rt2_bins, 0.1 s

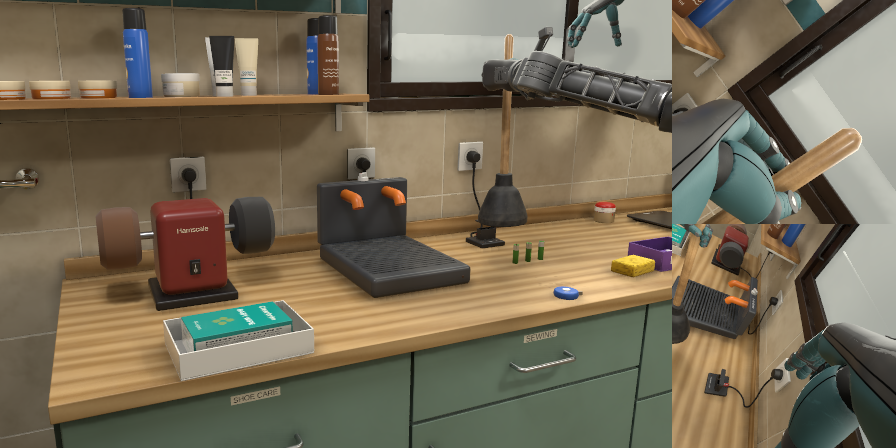R 359 -223 549, 0 0 -100, 98 22 0, 96, tips 15 -12 123, 21 106 124, 4 106 125, -13 107 122. L 600 111 473, -25 -97 -1, -97 25 0, 1, tips 15 -36 123, 20 -52 125, 3 -51 124, -12 -55 120. Base. Camera 666 1557 450, 22 -95 -23, -97 -23 -1

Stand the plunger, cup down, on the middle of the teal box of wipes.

0 128 128 128 128 128 128 0 128 128 128 128 128 128 128 128 128 128 128 128 128 128 128 128 128 128 255 128 128 128 128 128 128 128 128 128 128 128 128 145 141 131
